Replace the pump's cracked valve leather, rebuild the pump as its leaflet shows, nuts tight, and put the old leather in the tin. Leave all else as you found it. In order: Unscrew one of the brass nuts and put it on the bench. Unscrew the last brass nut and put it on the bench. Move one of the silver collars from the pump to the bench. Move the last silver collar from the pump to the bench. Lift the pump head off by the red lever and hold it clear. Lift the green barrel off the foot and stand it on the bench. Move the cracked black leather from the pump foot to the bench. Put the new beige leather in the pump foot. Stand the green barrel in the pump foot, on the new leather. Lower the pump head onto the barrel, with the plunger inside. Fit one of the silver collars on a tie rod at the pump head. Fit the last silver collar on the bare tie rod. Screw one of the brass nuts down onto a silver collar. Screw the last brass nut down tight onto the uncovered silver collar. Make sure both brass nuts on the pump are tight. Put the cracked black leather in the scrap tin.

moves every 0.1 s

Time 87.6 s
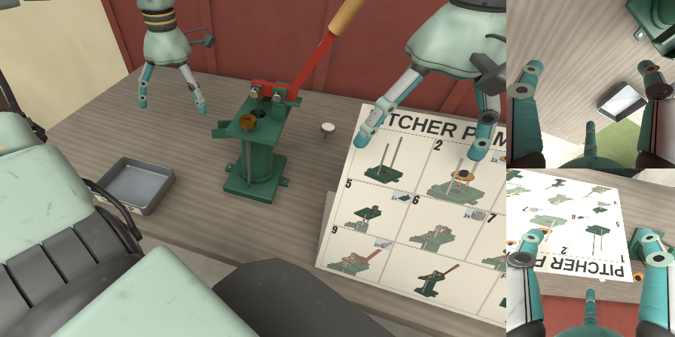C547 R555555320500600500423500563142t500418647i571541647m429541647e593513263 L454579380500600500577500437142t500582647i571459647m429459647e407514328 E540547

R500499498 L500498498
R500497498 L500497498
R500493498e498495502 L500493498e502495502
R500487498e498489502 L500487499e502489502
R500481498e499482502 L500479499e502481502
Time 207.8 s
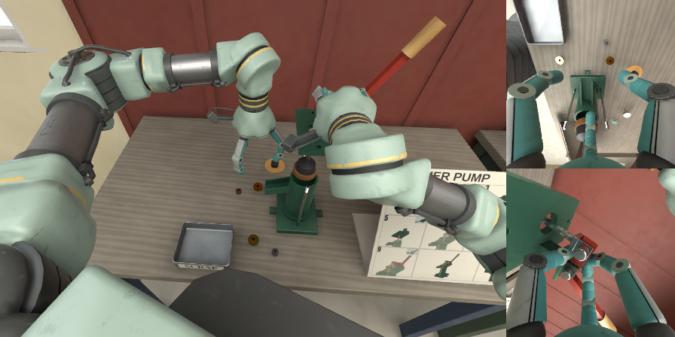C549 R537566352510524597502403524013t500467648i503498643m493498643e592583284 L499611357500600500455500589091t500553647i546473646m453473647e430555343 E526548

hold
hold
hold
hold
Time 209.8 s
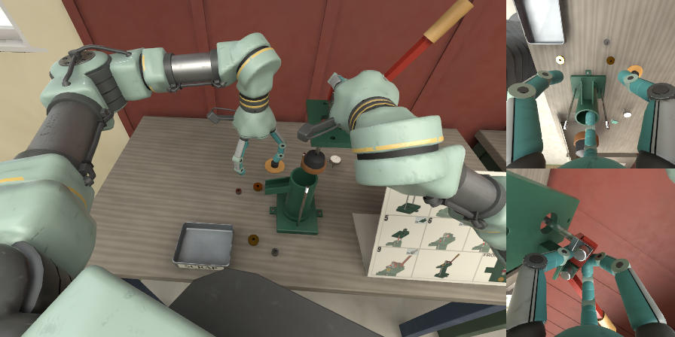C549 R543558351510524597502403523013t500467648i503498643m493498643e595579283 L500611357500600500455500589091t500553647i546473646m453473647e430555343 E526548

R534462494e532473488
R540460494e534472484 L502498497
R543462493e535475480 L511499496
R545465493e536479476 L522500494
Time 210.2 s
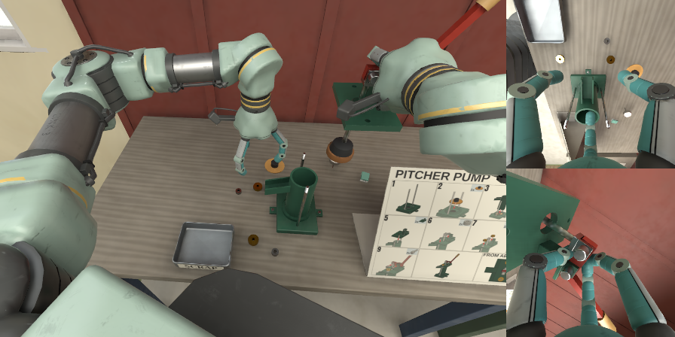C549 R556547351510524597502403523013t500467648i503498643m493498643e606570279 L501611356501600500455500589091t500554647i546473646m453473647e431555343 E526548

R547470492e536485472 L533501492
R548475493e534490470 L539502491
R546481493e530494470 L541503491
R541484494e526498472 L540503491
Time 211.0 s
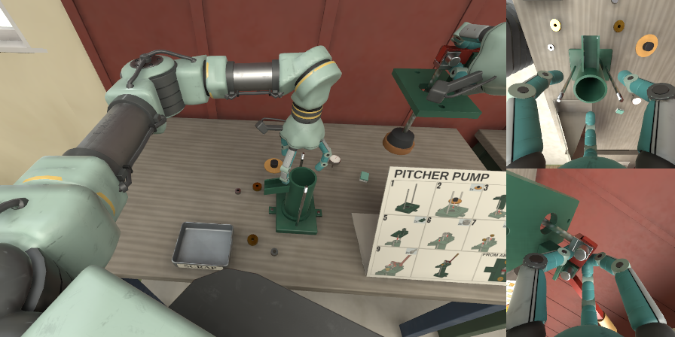C549 R582540349510523597502403523013t500467648i503498643m494498642e623566261 L527616353500600500455500589091t500553647i546473646m453473647e455558346 E526548

Re505502493 L520531495t500495500i494503500m506503500
R502493497 L511535497t500484498i480511497m520511497
L503532498t500496500i495503500m505503500
L499526499t500503500i503498500m497499500
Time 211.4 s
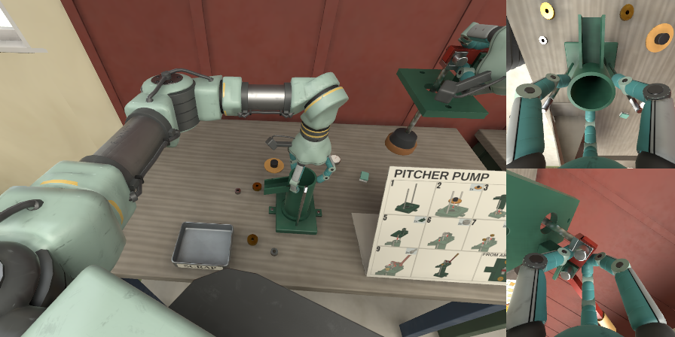C549 R584540349510523597502403523013t500467648i503498643m493498642e624566260 L531627352500600500455500589070t500544646i537479646m464479646e460565345 E526548

L498516499i508496501m491496501
Lm494497500
Li502499500m498499500
Lt500496500i496502500m504502500
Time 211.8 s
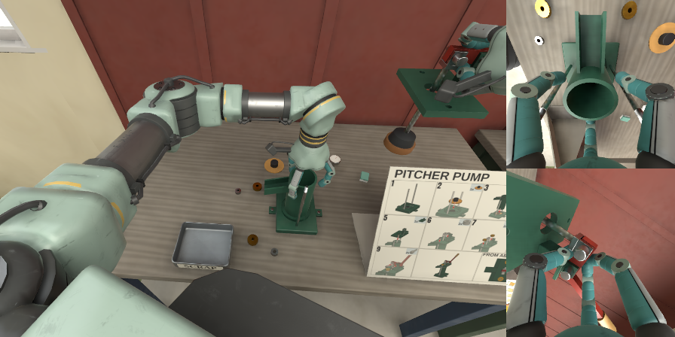C549 R584540349510523597502403523013t500467648i503498643m493498642e624566260 L531630352500600500455500589083t500550646i543475646m457475647e461568344 E526548

Lt500488500i489506500m510506500
Lt500488500m510506500
Lt500496500i497502500m503502500
Lt500492498i489507497m510506497
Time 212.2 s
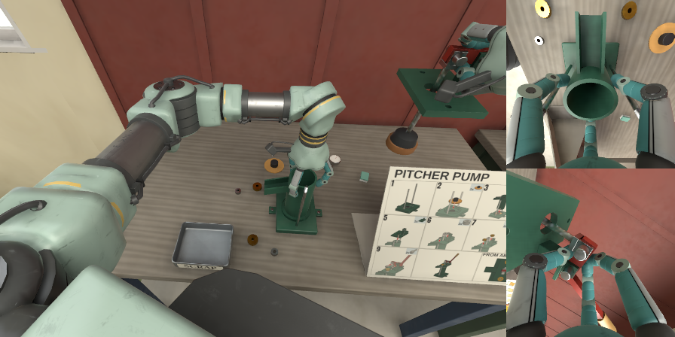C549 R584540349510523597502403523013t500467648i503498643m493498642e624566260 L531630352500600500455500589068t500542647i537478647m464479647e461568344 E526548

Lt500479494i473516490m526515491
Lt500467488i461523480m539522481
Lt500468488i461523480m538521481
hold
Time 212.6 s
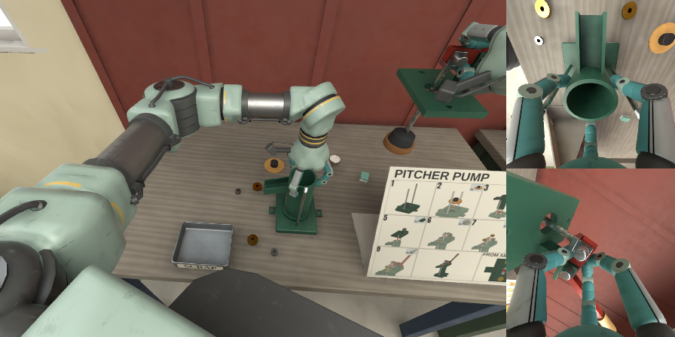C549 R584540349510523597502403523013t500467648i503498643m493498642e624566260 L531631352500600500455500589064t500540646i535480646m465481646e460568344 E526548

hold
hold
hold
R496493496 L498497498
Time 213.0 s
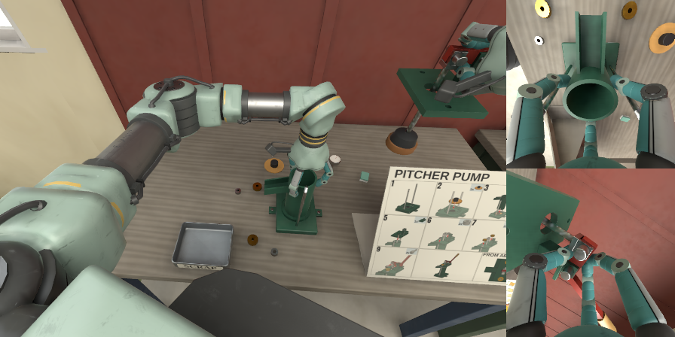C549 R584540349510523597502403523013t500467648i503498643m493498642e624566259 L531631352500600500455500589064t500540646i535480646m465481646e460568344 E526548

L497496498
hold
R497493497
hold
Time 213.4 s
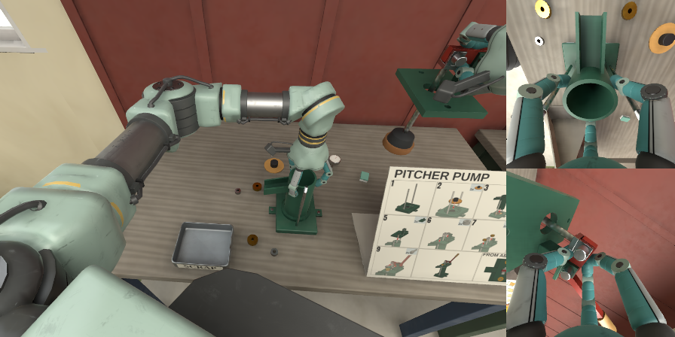C549 R583540349510523597502403523013t500467648i503498643m493498642e624566260 L531631352500600500455500589064t500540646i535479646m465480646e460568344 E526548

hold
hold
hold
hold
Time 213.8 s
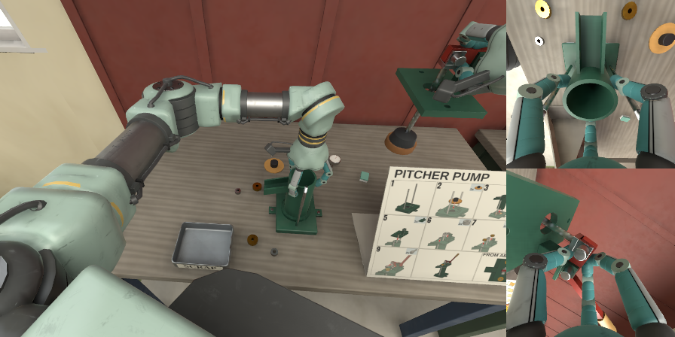C549 R583540349510523597502403523013t500467648i503498643m493498642e624566260 L531631352500600500455500589064t500540646i535479646m465480646e460568344 E526548

hold
L498487498
L498477498
L499470498
